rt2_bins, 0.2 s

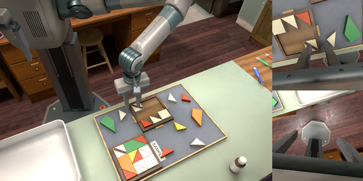R 361 24 319, 0 0 -100, 0 -100 0, 128. L 397 452 63, 0 0 -100, 33 -94 0, 40. Base. Camera 923 447 776, -65 3 -76, 4 100 0

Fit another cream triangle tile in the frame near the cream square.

0 129 127 128 128 128 128 0 137 110 127 128 129 112 176 128 128 128
